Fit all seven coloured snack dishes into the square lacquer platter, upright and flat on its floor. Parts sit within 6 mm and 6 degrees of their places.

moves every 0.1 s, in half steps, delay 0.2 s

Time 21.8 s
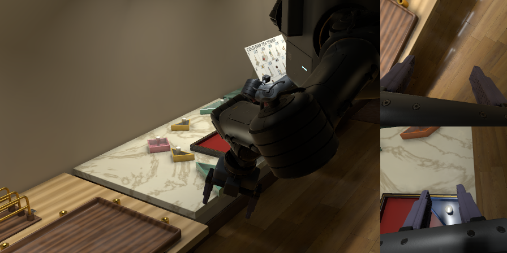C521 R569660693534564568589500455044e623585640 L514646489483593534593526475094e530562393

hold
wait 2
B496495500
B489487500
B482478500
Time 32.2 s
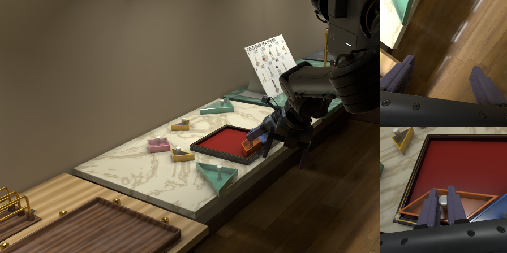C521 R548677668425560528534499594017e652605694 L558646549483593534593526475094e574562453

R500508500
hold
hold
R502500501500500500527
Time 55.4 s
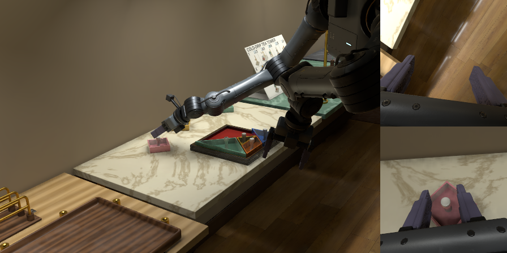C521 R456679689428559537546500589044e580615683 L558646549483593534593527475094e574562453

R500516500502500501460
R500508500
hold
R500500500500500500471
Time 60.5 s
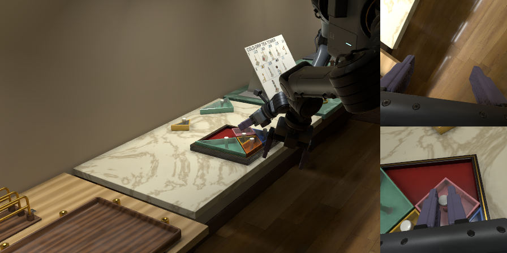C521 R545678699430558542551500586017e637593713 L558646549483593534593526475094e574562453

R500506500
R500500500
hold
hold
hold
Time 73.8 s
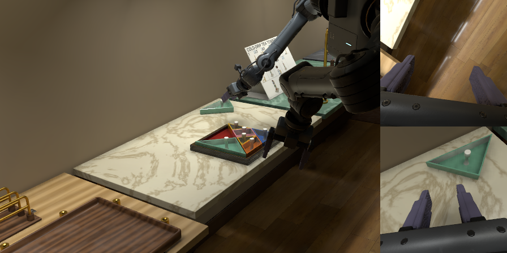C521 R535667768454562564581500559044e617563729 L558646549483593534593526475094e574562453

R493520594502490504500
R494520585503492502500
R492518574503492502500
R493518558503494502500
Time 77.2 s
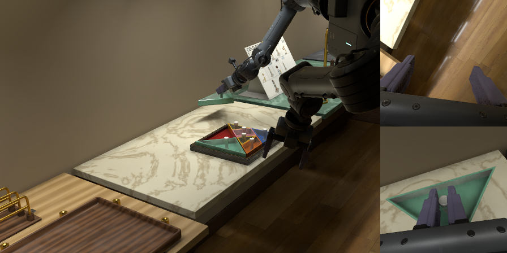C521 R527661766445558560573499568017e603552730 L558646549483593534593526475094e574562453

R493500397
R492498396e547558498
R492500396500498500500e552578491
R490498395e543580485
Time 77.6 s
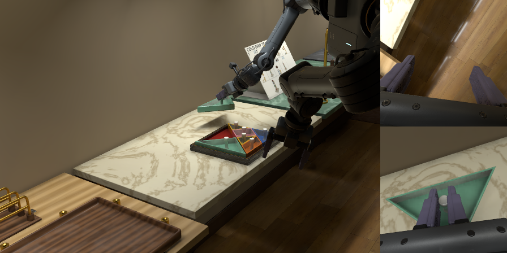C521 R526661746444558560573500568017e610558730 L558646549483593534593526475094e574562453

R493500397
R492498396501498503500
R491498398
R492500399
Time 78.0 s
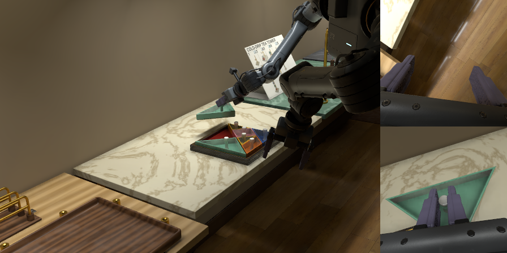C521 R523661720443558559572500569017e616576726 L558646549483593534593526475094e574562453

R492504406500498500500
R494512419
R495524446
R497534472502500501500
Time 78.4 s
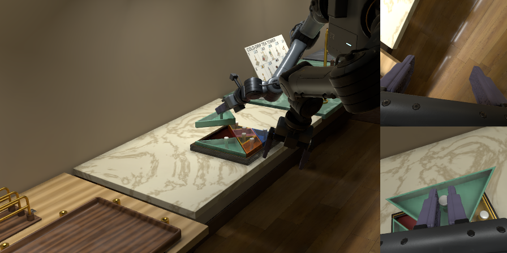C521 R522662702443558558571500570017e610594717 L558646549483593534593526475094e574562453

R498532492
R500524500
R502512501
R502504501
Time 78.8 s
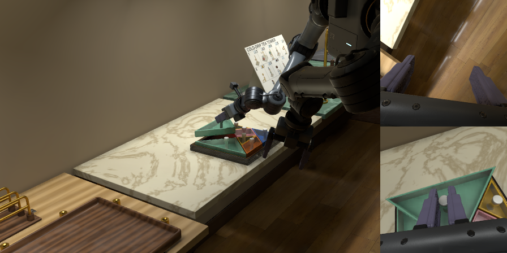C521 R521669698443557558571500570017e608601711 L558646549483593534593526475094e574562453

hold
R499498502
hold
R499502502
R500506500
R500508500
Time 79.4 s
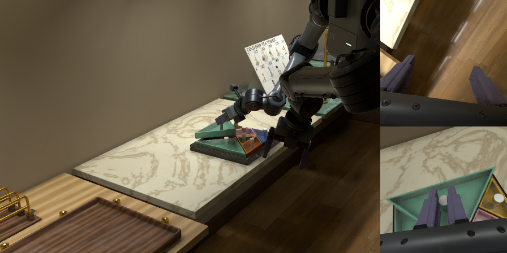C521 R522670698443558558571500570017e609601711 L558646549483593534593526475094e574562453

R500510500
R500510500
R500510500
R500510500
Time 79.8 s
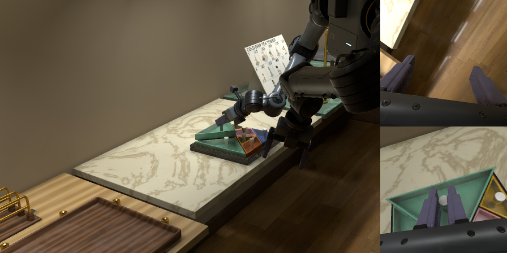C521 R522672699443558558571500570017e609602710 L558646549483593534593526475094e574562453

R500510500
R499510502
R499510502
R500510500
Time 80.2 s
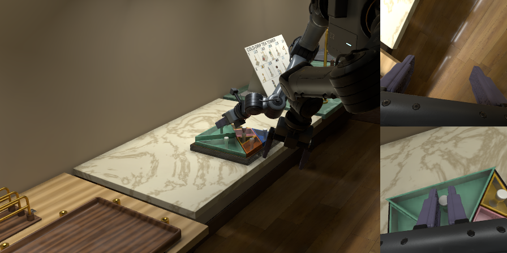C521 R522675698443558558571500570017e609603709 L558646549483593534593526475094e574562453

R500510500
R500510500
R500508500
R500508500
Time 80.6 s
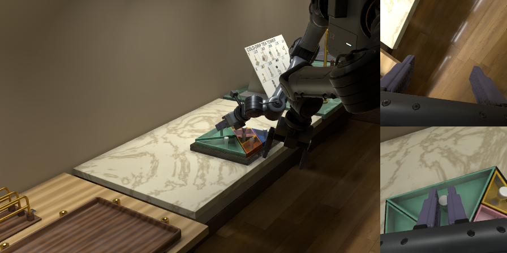C521 R522677699443558558571500570017e609604709 L558646549483593534593526475094e574562453

R500506500
hold
R499500502
hold
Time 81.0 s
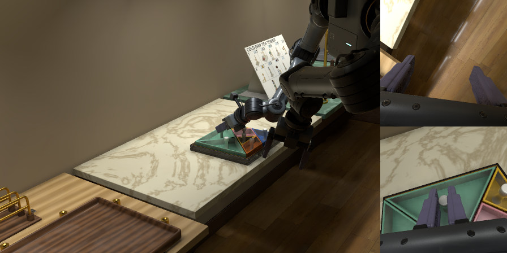C521 R522679698443558558571500570017e610605708 L558646549483593534593526475094e574562453

hold
R499500502500500500527
hold
hold
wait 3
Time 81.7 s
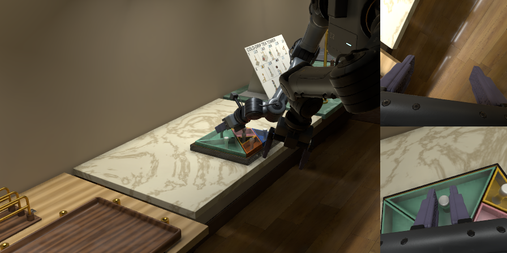C521 R521679699443558558571500570037e610605708 L558646549483593534593526475094e574562453

hold
hold
R501480498
R501460498
R501442498
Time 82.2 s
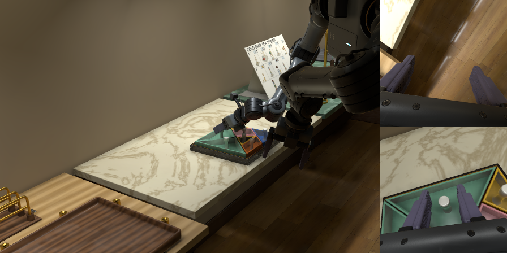C521 R522678699443558558571500570044e609604709 L558646549483593534593526475094e574562453

R502428497
R506424494
R506428492e498496503
R502446487500498500500e528528480
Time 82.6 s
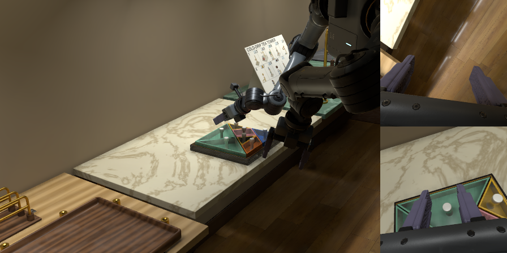C521 R522662698442558558571500570044e608599713 L558646549483593534593527475094e574562453

R504468493502500501500e554548461
R507486504e544534469
hold
hold
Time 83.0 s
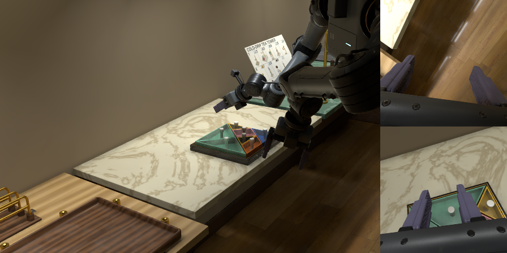C521 R523654696442558558571500570044e615605708 L558646549483593534593526475094e574562453

R500500500
hold
hold
hold
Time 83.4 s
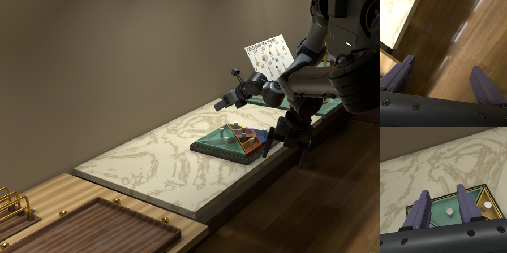C521 R523654697442557558571500570044e616605708 L558646549483593534593526475094e574562453

hold
hold
hold
hold
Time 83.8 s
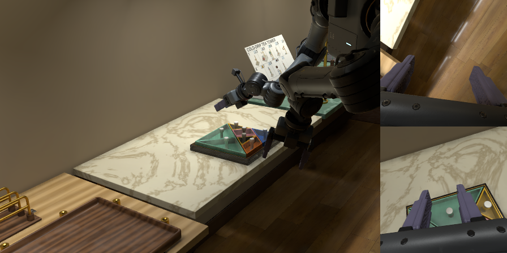C521 R523654697442557558571500570044e616605708 L558646549483593534593526475094e574562453

hold
hold
hold
hold
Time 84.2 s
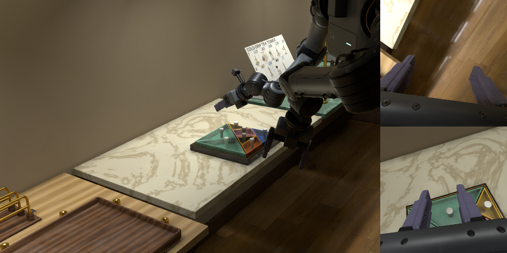C521 R523654697442557558571500570044e616605708 L558646549483593534593526475094e574562453

done
